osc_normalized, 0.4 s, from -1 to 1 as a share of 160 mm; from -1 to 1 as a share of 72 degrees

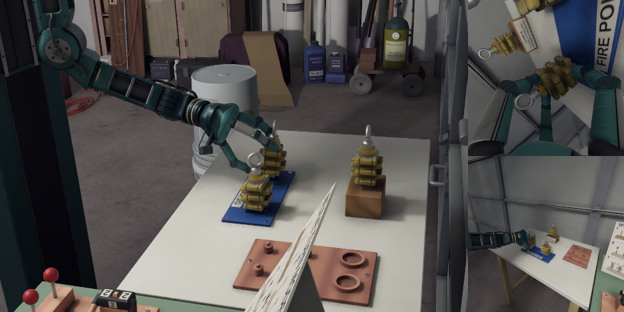R 489 141 88, 80 32 -50, -57 63 -52, 49, tips 0 -20 156, 46 27 152, -22 13 154. Base. Camera 1071 -977 647, -47 78 -42, 87 49 -5

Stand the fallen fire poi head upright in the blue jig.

[0.025, 0.032, -0.021, -0.040, 0.029, -0.001, 0.53, 0.000, 0.000, 0.000, 0.000, 0.003, 0.000, 0.000, 0.000, 0.000, 0.000, 0.000, 0.000]
